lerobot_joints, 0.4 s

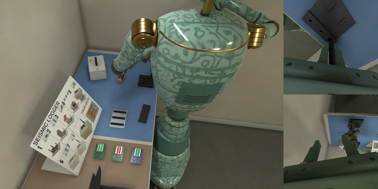R joints 65 50 -54 127 110 -97 7, 397 -125 392, 24 47 -85, -97 1 -26, 58. L joints 17 26 -49 108 69 -118 26, 318 138 76, 1 -1 -100, 91 42 1, 12. Torso joints 517. Base. Camera -752 301 1040, 66 -6 -75, -4 -100 5
{"right_j1.pos": 64.6, "right_j2.pos": 50.1, "right_j3.pos": -53.9, "right_j4.pos": 127.2, "right_j5.pos": 110.1, "right_j6.pos": -96.5, "right_j7.pos": 6.6, "right_grip.pos": 53, "left_j1.pos": 16.7, "left_j2.pos": 25.9, "left_j3.pos": -48.7, "left_j4.pos": 107.6, "left_j5.pos": 68.6, "left_j6.pos": -118.5, "left_j7.pos": 26.4, "left_grip.pos": 11, "t1.pos": 516.8, "forward.pos": 0.0, "left.pos": 0.0, "turn_left.pos": 0.0}

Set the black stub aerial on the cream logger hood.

{"right_j1.pos": 64.6, "right_j2.pos": 50.1, "right_j3.pos": -53.9, "right_j4.pos": 127.3, "right_j5.pos": 110.1, "right_j6.pos": -96.6, "right_j7.pos": 6.7, "right_grip.pos": 53, "left_j1.pos": 15.3, "left_j2.pos": 36.5, "left_j3.pos": -36.0, "left_j4.pos": 117.1, "left_j5.pos": 84.6, "left_j6.pos": -128.1, "left_j7.pos": 49.2, "left_grip.pos": 6, "t1.pos": 516.5, "forward.pos": -0.1, "left.pos": 0.0, "turn_left.pos": 0.0}
